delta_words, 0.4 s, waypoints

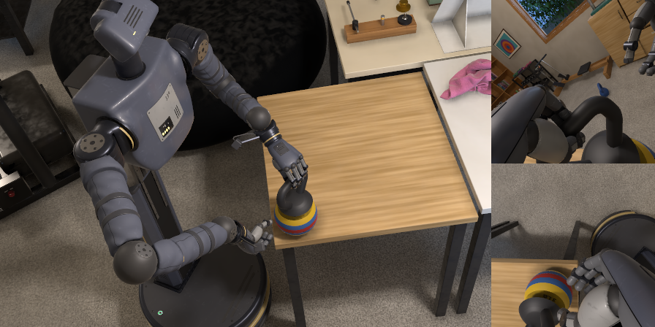R -144 1441 968, 56 37 74, -19 93 -32, 34, tips 15 22 124, 21 71 125, 4 71 125, -13 72 122, -28 74 109. L -67 1422 1113, 20 94 -28, -52 34 78, 1, tips 18 -39 122, 16 -59 124, 4 -51 123, -12 -50 120, -27 -55 108. Base. Camera 1640, -11 76 64, 99 14 0

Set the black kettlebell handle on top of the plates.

R left 1 up 1 tipaway 0i500500500m500500500r500500500l500500500 L left 7 down 8 away 3 tipaway 0 close 1t503465480i504522491m501507496r501501499l501501500 B500500500
